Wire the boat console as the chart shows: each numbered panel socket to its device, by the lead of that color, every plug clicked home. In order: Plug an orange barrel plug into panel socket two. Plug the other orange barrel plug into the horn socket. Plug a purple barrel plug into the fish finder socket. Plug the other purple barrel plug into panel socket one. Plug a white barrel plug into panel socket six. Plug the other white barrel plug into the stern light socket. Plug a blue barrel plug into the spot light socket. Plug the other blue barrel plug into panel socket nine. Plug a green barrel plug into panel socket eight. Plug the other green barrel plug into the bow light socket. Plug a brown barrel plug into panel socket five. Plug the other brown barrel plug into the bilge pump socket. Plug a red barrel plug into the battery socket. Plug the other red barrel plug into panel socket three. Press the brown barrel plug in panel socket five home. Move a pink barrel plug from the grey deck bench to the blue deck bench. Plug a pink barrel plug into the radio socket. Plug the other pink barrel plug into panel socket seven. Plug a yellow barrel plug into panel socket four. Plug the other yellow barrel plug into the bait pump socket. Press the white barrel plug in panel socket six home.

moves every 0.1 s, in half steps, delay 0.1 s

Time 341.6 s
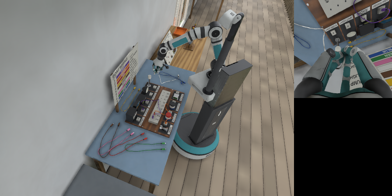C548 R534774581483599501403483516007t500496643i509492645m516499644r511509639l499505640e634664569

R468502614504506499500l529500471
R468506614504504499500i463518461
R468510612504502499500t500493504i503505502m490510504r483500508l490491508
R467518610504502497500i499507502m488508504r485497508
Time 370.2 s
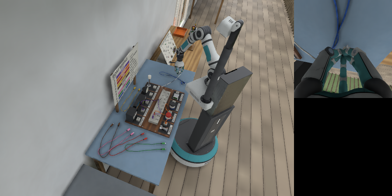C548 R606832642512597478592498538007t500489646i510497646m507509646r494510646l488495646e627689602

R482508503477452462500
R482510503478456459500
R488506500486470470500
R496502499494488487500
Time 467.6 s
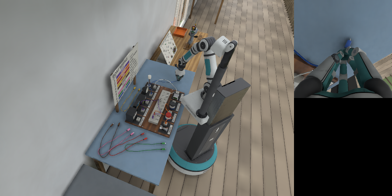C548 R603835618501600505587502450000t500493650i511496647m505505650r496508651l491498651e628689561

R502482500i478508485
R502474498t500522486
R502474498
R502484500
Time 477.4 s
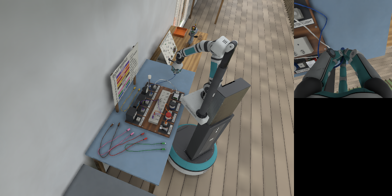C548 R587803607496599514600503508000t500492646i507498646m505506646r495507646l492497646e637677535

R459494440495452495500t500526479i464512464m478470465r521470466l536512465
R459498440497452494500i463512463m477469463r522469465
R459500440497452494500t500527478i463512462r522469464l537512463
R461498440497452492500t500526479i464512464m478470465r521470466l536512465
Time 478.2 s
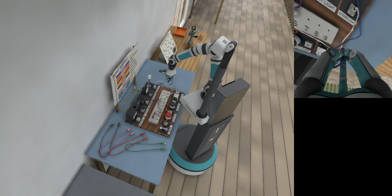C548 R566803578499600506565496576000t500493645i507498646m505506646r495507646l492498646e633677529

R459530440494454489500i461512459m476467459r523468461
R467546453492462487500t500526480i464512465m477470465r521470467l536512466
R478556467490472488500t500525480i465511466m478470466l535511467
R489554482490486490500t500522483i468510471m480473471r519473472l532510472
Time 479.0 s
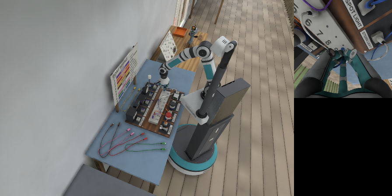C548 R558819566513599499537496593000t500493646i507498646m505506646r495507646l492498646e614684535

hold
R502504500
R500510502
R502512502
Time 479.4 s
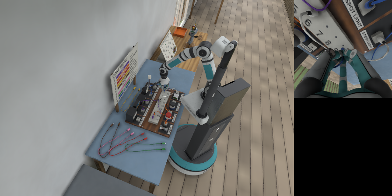C548 R558820566512599499537496593000t500492646i507498646m505506646r495507646l492498646e614684535

R502510500
R504510499
R504508501
R506506501
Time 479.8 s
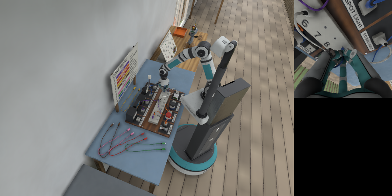C548 R558822567513599499537496593000t500493646i507498646m505506646r495507646l492498646e612685536

R504506499
R504506499
R504506499
R508508499t500525481i465511467m478471468r520471469l534511468
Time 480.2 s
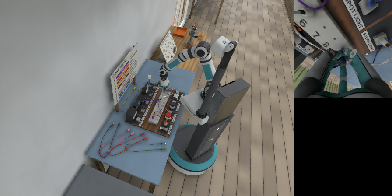C548 R558824567512599499537496593000t500492646i507498646m505506646r495507646l492497646e612685537

R512508498t500527478i462512462m477469462r522469464l537512463
R511514496t500530475i460513457m475466457r524466459l540513458
R509520496
R509522496
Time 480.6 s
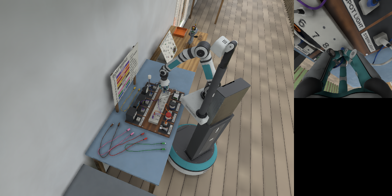C548 R559825567511599500537496593000t500493645i507498646m505506646r495507646l492497646e612685537

R509524496
hold
hold
R508506499
R508498499
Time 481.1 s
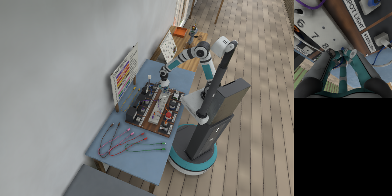C548 R559826567511599500537496593000t500493645i507498646m505506646r495507646l492497646e611686537

R508496499
hold
R508496499
hold
hold
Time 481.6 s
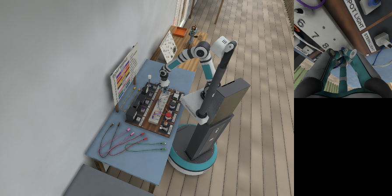C548 R559826567511599500537496593000t500493645i507498646m505506646r495507646l492497646e611686537

R504502499
R502506500t500529475m475467458r524467459l539513458
Rt500520483i470510471m481475471r518475472l530510471
R502502500t500501495i492502491m495494491r505493491l508503491
R504500499t500487501i511496500m506509500r494508500l490497500
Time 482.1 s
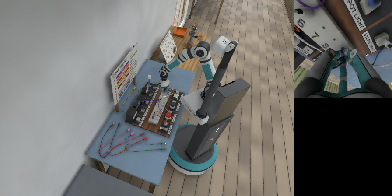C548 R559826567512599500538496593000t500493645i507498646m505506646r495507646l492497646e611686537

R504496499t500486502i514496501m508512501r492511502l487496501
R502490500t500487503i515495502m509513502r491512503l486496502
Rt500495502i508498502m504506502r496506502l492498502
R502492500t500500501i502499501r499501500l498499501
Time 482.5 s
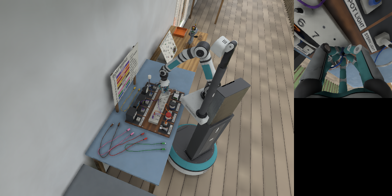C548 R559825567512599499537496593025t500478646i519494646m512516646r488516646l481494646e611686537

R502488500t500501500
R502480500m499499500l501500500
R502472500
R502462500
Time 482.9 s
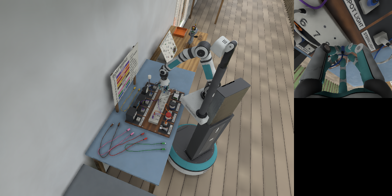C548 R559822567512599499537496593028t500478647i521493647m513518647r487518646l479493647e613684536

R502452500
R504438499
R504426499
R502426500
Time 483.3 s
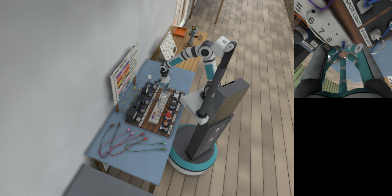C548 R559812567512599500537496593027t500478647i521493647m513517647r487518646l479493647e619682533

R502434500
R502460500
hold
hold
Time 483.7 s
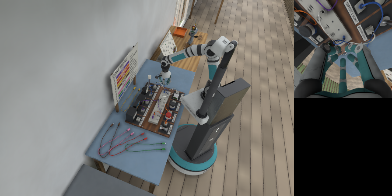C548 R559799567512599500537496593027t500478647i521493647m513517647r487518646l479493647e626679529

hold
hold
R504494499
R502486500e498488500
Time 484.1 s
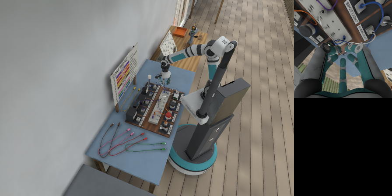C548 R559799567512599499537496593027t500478647i521493647m513517647r487518646l479493647e626679530

R502478500e496478501
R502470500e496470501
R504464499e498464500
R502456500e500460500
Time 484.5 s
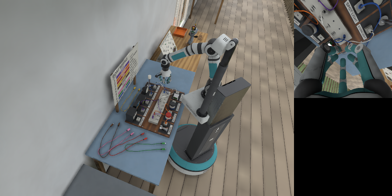C548 R559795567512599499537496593027t500478647i521493647m513517647r487518646l479493647e626674530

R502448500e504458497
R502448500e504458497
R504454499e500460500
R504460499e498460500
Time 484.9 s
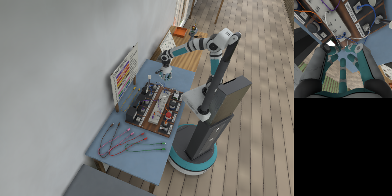C548 R559784567512599499537496593027t500478647i521493647m513517647r487518646l479493647e627665529

R502460500e498460500
R502458500e498460500
R504456499e500460500
R504458499e498460500
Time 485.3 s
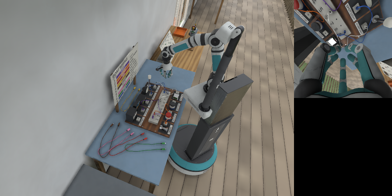C548 R559775567512599499537496593027t500478647i521493647m513517647r487518646l479493647e627656529

R504458499e498460500
R502458500e498460500
R502460500e498460500
R502458500e498460500
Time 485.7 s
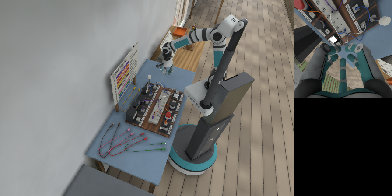C548 R559766567512599499537496593027t500478647i521493647m513517647r487518646l479493647e627647529

R504458499e498460500
R504456499e500460500
R504458499e498460500
R502458500e498460500
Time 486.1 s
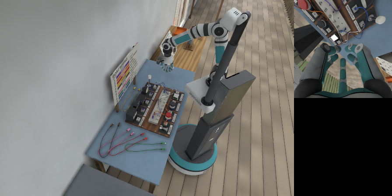C548 R559757567512599499537496593027t500478647i521493647m513517647r487518646l479493647e627638529

R502460500e496460501
R502460500e498460500
R504458499e498460500
R504456499e500460500
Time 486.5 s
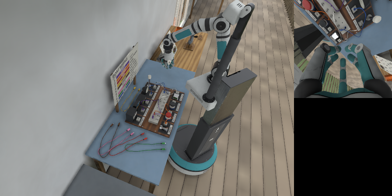C548 R559748567512599499537496593027t500478647i521493647m513517647r487518646l479493647e627629529

R504458499e500460500
R502458500e498460500
R502456500e498460500
R504458499e498460500
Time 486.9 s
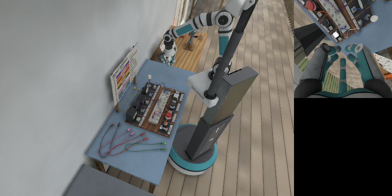C548 R559739567512599499537496593027t500478647i521493647m513517647r487518646l479493647e627620529

R504460499e498460500
R504462499e496460501
R504466499e494462503
R502474500e492468503
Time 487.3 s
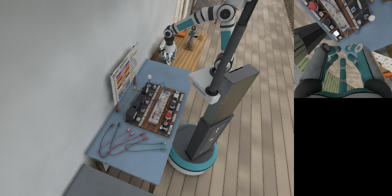C548 R559731567512599499537496593027t500478647i521493647m513517647r487518646l479493647e627611529

R502482500e494480503
hold
hold
hold
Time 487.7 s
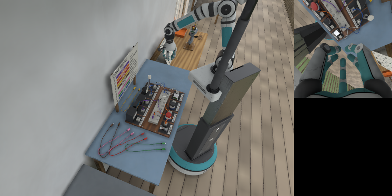C548 R559727567512599499537496593027t500478647i521493647m513517647r487518646l479493647e626606530

hold
hold
B499502503
B498507508
B496514515
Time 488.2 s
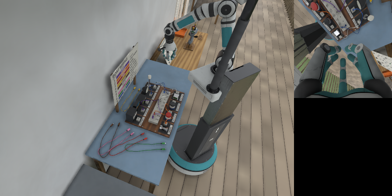C548 R558727566512599499537496593027t500478647i521493647m513517647r487518646l479493647e625606528

B494520522
B492525528
B490530534
B489535539
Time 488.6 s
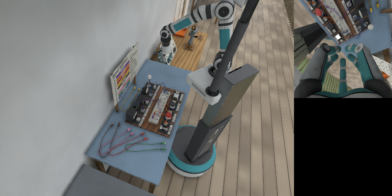C548 R547727551512599500530496595027t500478647i521493647m513517647r487518646l479493647e615606517

B487538544
B485541548
B484544551
B484547553
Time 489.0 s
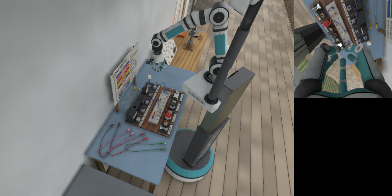C548 R531727526512599502518496598027t500478647i521493647m513517647r487518646l479493647e605606502

B484548555
B483548556
B483548555
B484547554
